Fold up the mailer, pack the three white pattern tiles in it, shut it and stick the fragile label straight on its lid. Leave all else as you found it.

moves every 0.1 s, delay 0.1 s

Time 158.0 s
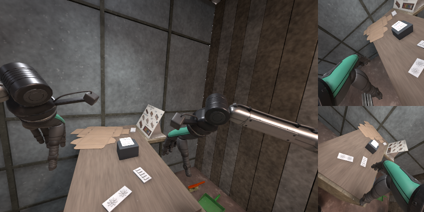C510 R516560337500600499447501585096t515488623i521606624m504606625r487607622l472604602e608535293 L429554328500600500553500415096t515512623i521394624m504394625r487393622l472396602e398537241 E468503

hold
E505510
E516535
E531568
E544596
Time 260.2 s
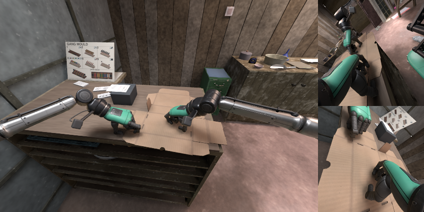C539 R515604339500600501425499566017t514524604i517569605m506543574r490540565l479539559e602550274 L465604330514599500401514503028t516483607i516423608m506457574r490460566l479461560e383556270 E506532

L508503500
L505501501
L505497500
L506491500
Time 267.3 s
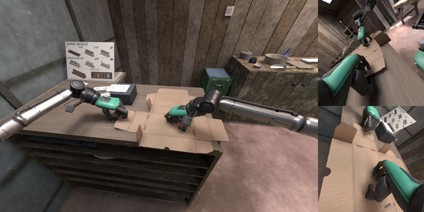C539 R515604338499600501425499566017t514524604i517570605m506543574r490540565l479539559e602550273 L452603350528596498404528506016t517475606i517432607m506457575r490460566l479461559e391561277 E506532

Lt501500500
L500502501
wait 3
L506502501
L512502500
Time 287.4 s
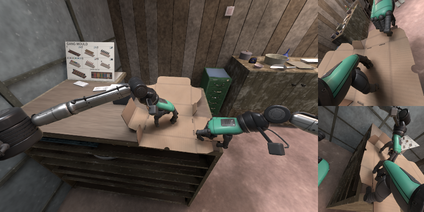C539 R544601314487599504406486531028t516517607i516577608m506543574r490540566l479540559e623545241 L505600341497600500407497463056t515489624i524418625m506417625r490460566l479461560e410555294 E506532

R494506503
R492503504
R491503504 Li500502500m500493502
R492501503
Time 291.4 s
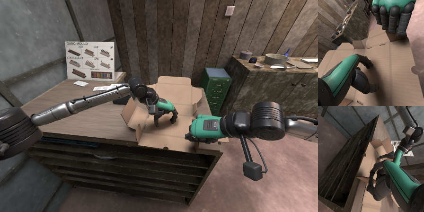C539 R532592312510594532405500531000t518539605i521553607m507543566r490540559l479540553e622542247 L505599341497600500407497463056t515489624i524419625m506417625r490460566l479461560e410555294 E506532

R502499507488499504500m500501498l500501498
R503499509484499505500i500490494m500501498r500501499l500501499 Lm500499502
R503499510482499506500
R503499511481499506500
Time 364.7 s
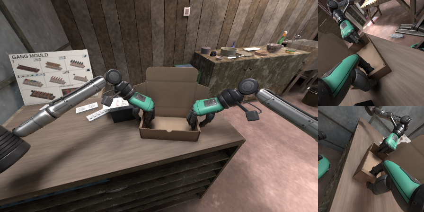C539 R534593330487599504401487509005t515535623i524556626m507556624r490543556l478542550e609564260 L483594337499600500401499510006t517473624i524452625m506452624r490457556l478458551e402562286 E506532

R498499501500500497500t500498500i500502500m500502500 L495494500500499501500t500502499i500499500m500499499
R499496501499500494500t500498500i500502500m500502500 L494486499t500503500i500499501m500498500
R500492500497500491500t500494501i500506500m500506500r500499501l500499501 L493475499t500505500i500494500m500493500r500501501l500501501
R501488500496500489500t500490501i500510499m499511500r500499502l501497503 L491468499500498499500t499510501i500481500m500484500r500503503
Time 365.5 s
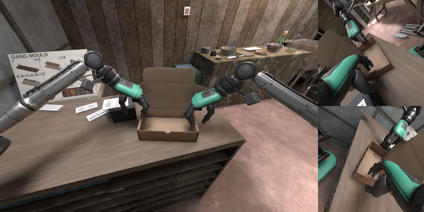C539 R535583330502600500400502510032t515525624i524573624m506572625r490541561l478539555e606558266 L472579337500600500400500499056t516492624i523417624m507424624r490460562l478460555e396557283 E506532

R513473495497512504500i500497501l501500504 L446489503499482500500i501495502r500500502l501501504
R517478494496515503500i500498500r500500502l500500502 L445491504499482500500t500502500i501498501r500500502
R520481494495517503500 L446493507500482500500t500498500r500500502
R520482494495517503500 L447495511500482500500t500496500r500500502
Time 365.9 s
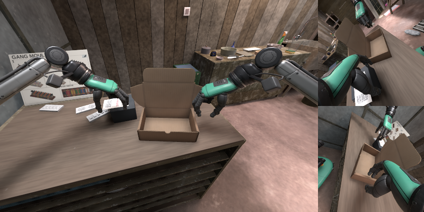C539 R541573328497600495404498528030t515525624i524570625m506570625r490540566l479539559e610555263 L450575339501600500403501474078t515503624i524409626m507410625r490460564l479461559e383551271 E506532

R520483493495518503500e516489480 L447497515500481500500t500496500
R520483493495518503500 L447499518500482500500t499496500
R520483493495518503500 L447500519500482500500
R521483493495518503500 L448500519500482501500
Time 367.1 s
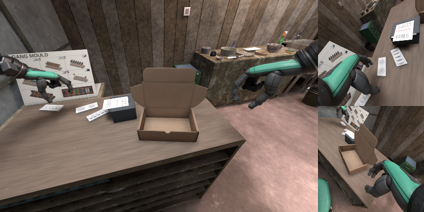C539 R562554320479597485443500582030t515525624i523569625m506570625r490540566l479539559e623544241 L384574362502600501451501413072t515497625i524410625m507410625r490460566l479461560e376544260 E506532

R500500500500500500500 L448502520500482501500
L451504519500482501500
L456511517501482501500
L462516514501484501500
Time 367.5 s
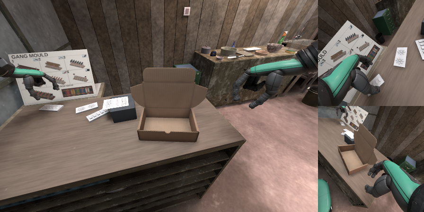C539 R562554320479597485443500582030t515525624i523569625m506570625r490540566l479539559e623544241 L363575369501600501475501403072t515497625i524410625m507410625r490460566l479461560e381545268 E506532

L473518511500488501500
L484514507500492501500
L493508504
L497502502501498501500
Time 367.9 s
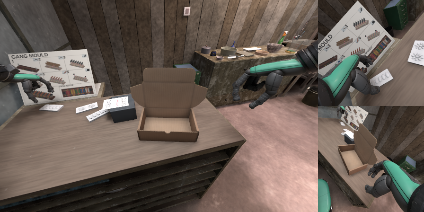C539 R562554320479597485443500582030t515525624i523569625m506570625r490540566l479539559e623544241 L353582373501600501491501400072t515497625i524410625m507410625r490460566l479461560e385545275 E506532

L500500501
hold
hold
hold
hold
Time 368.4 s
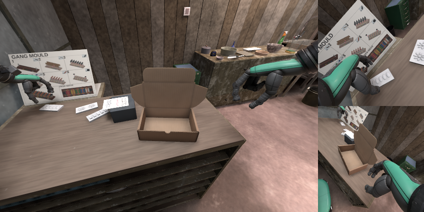C539 R562554320479597485443500582030t515525624i523569625m506570625r490540566l479539559e623544241 L352582373500600502492502400072t515497625i524410625m507410625r490460566l479461560e385545275 E506532

hold
R501499498 L500498498
R501498498 L500497497
L500498497
R500499499
hold
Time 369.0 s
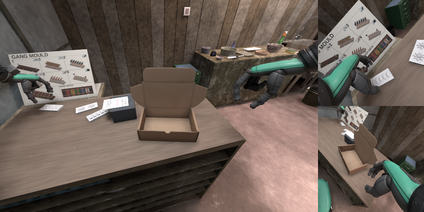C539 R562554320479597486443500582030t515525624i523569625m506570625r490540566l479539559e623543241 L352581373500600502492502400072t515497625i524410625m507410625r490460566l479461560e384545274 E506532

hold
L500510501t500498500i500502500m500503500
L499521502t500496500i500505500m500505500
L498532503t500496500
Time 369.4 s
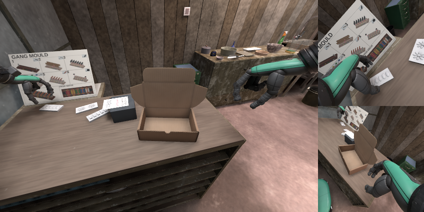C539 R562554320479597485443500582030t515525624i523569625m506570625r490540566l479539559e623543241 L352584373500600502492502400069t515496625i524411625m507411625r490460566l479461560e384546274 E506532

L498535503i500501500m500501500
L499532502t501492500i499503500m500504500r500500498l500500498
L499526501t500496500i500503500m500503500r500499500l500499500
L500518499t500493500i500509500m500508500r500500501l500500501
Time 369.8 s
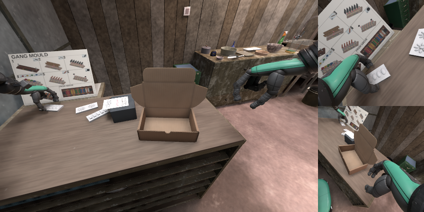C539 R562554320479597485443500582030t515525624i523569625m506570625r490540566l479539559e623543240 L352598374500600502492502400058t515489625i524415625m507416625r490460565l479461559e387550276 E506532

L501511500t500490500i500512500m500512500l500500501
L500506499t500489500i500512500m500512500
Lt500489500i500505500m500505500
Lt501498499m500501499
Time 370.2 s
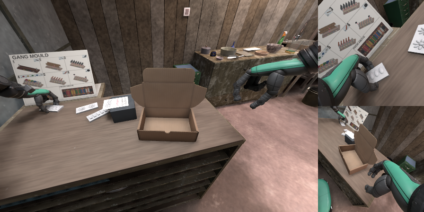C539 R562554320479597486443500582030t515525624i523569625m506570625r490540566l479539559e623543241 L352601374500600502492502400044t514486625i524426626m507426626r490460566l479461560e387552277 E506532

Lt502491499i499504499m499504499r500500498l500500498
L499506501500500500500t502484497i499508498m499507497r500500497l501500497
Lt502482497m500507498r500500497
Lt502481497i499509498m500508498r500500497l501499497
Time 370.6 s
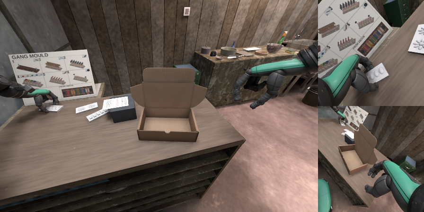C539 R562554320479597486443500582030t515525624i523569625m506570625r490540566l479539559e623543241 L352601374500600501492501400043t514486624i523428625m506427625r490460564l479461558e387551277 E506532

Lr500500497
Lr500500497l500500498
Lr500500497l500500498
hold
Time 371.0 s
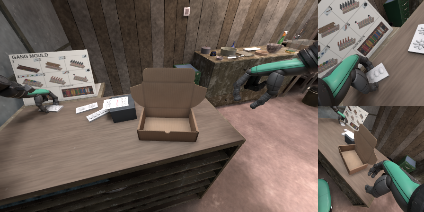C539 R562554320479597486443500582030t515525624i523569625m506570625r490540566l479539559e623543241 L352601374500600501492501400043t514486624i523428625m506428625r490460560l479460555e387551277 E506532

Lr500499497l500499498
hold
hold
L499502501r499499499l500499499
L499497501
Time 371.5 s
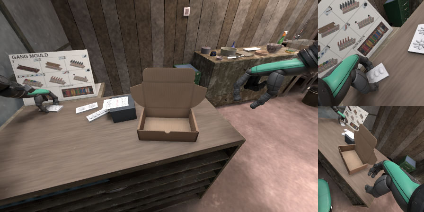C539 R562554320479597486443500582030t515525624i523569625m506570625r490540566l479539559e623543241 L352601374500600501492501400043t514486624i523428625m506428625r490459557l479459552e387551277 E506532

L499486502
L500473501t502480497r500499499l500500499
L502461499
L506456496500502500500e492483494
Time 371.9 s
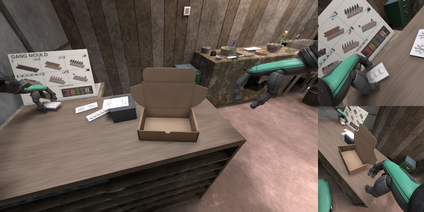C539 R562554320479597485443500582030t515525624i523569625m506570625r490540566l479539559e623543240 L352594374500600501492501400043t514485624i523428625m506427625r490458556l478458551e387550276 E506532

L514456494500506500500
L522461491500509500500
L533471487500512500500
L541481482500513500500
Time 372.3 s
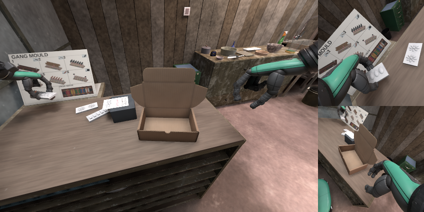C539 R562554320479597485443500582030t515525624i523569625m506570625r490540566l479539559e623543240 L359577371500600502483502402043t515485624i523428625m506427625r490458556l478459551e383544272 E506532

L548491479500514499500
L551497478499514499500
L552500479499515499500
L552500479500515499500
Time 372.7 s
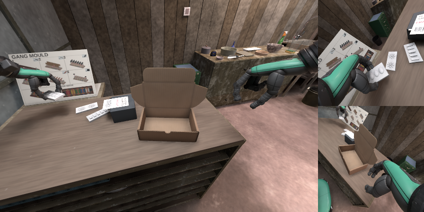C539 R562554320479597485443500582030t515525624i523569625m506570625r490540566l479539559e623543241 L378573363500600501464501407043t515485624i523428625m506427625r490458556l478459551e377544261 E506532

L552500479500514499500
L552500479500514499500
L552500479499514499500
L552500479499515499500
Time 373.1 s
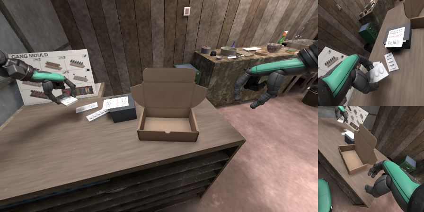C539 R562554320479597485443500582030t515525624i523569625m506570625r490540566l479539559e623543241 L400573354500600502445502416043t515485624i523428625m506427625r490458556l478459551e374542253 E506532

L552500479500515499500
L552500479500514500500t501481498m500508498r500499500
L552500479500514500500
L552499479500514499500e502503506
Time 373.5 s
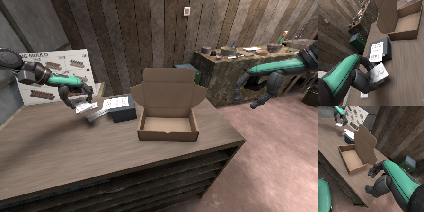C539 R562554320479597485443500582030t515525624i523569625m506570625r490540566l479539559e623543241 L421574345500600501429501429043t514485624i523428625m507427625r490457556l478459551e373542252 E506532

L552499480500514499500e504504511
L552499482500514499500
L553500485499514500500
L554500490499514500500
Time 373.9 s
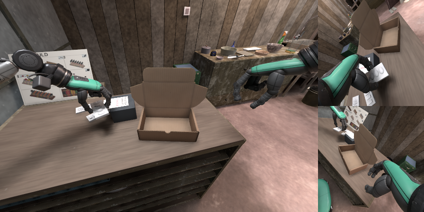C539 R562554320479597485443500582030t515525624i523569625m506570625r490540566l479539559e623543241 L443573337501600501417502445043t514485625i523428625m507427625r490457556l478459551e375544256 E506532

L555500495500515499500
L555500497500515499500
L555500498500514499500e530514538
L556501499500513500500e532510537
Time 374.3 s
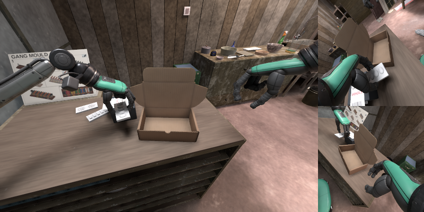C539 R562554320479597485443500582030t515525624i523569625m506570625r490540566l479539559e623543240 L466573334501600500407501464043t514485625i523428625m507427625r490457556l478459551e383551271 E506532

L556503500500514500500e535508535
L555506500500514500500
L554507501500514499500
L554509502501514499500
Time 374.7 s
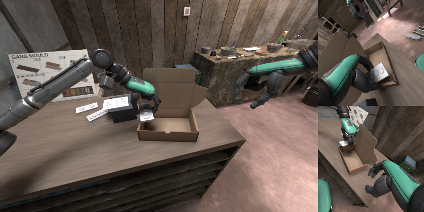C539 R562554320479597485443500582030t515525624i523569625m506570625r490540566l479539559e623543240 L489576334501600499401501483043t514485625i523428625m507427625r490457556l478459551e398555286 E506532

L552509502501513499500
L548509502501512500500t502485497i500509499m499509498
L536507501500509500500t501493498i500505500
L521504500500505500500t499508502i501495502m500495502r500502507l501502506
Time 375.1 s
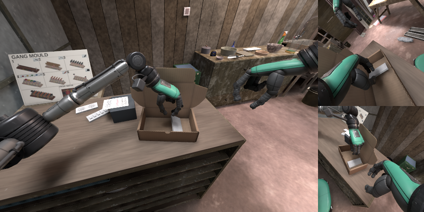C539 R562554320479597485443500582030t515525624i523569625m506570625r490540566l479539559e623543240 L510579335501600499400501502012t516465622i523438623m506438623r490457556l478459551e416558296 E506532

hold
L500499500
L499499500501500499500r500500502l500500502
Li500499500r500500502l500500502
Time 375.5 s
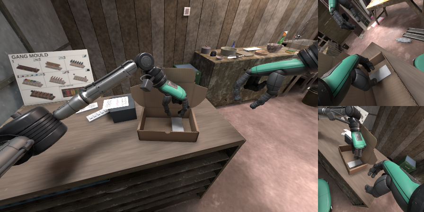C539 R562554320479597485443500582030t515525624i523569625m506570625r490540566l479539559e623543241 L513580335501600499400501504027t515474624i524432625m506432625r490459563l479461557e422558298 E506532

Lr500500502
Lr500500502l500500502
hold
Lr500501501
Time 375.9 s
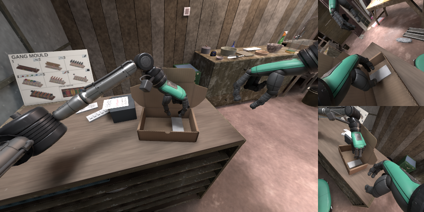C539 R562554320479597485443500582030t515525624i523569625m506570625r490540566l479539559e623543240 L513580335502600500400502504028t515475624i524432625m506431625r490459565l478461559e421558297 E506532

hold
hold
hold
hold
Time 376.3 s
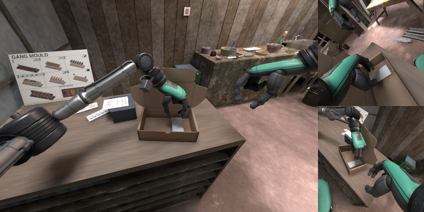C539 R562554320479597485443500582030t515525624i523569625m506570625r490540566l479539559e623543240 L513580335502600500400502504028t515475624i524432625m506431625r490460566l478461559e421558297 E506532

hold
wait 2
Rt500494500i500505500m500505500 L493498499500497500500t500505500i500495500m500495500
Rt500489500i500511500m500511500 L484497499500492500500t500511500i500489500m500490500
Rt500487500i500513500m500513500 L470494499500486500500t500515500i500485500m500485500
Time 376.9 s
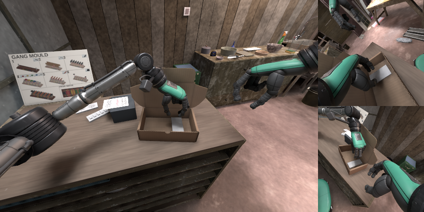C539 R562554320479597485443500582032t515523624i523571625m506571625r490540566l479539559e623543240 L512580335502600500400502503030t515476624i524431625m506430625r490460566l478461559e420558297 E506532

L458492499500481500500t500514500i500486500m500486500
R496501500501498499500 L450491498500477500500
R492503502501495499500m500501500 L448491498500475500500
R485507504502491498500 L447491498500474500500
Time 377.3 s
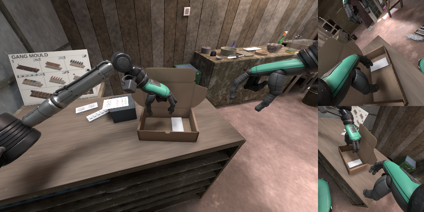C539 R562554320479597486442500581057t515511624i524583625m506583625r490540566l479539559e623544241 L497577335502600501403502477063t515492624i524414626m506414625r490460566l478461559e405558290 E506532

R479510506503488496500 L446493499499475500500
R474512507504485495500 L446495500499475500500e462484464
R471513508504483495500 L446497500499475501500
R470514509504482495500 L446498501500474501500
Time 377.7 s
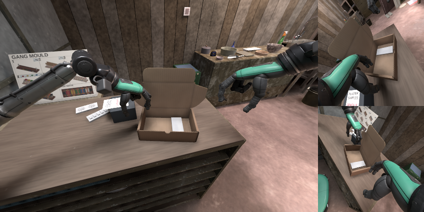C539 R554558322486598487429500571058t515510624i524583625m506584625r490540566l479539559e620547248 L474574334502600501417502444065t515493624i524413625m506413625r490460566l478461559e388553276 E506532

R470514508504482495500 L446500502500474500500
R470514508504483495500 L448500505500475500500
R471514508505483495500 L449500510500475500500
R471514508505482495500 L452499519500475500500
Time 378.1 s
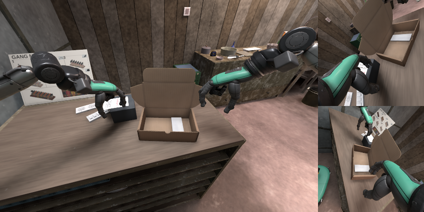C539 R542564326497599490414502551058t515510624i524583625m506584625r490540566l479539559e613550260 L452574336502600502444502417065t515493624i524413625m506413625r490460566l478461559e376546260 E506532

R471514508504482495500 L455499527500474501500
R470516508504482496500 L458500532499474501500
R470520507503482497500e479504520 L459501535500475500500
R471523506502483498500 L460500536500475500500
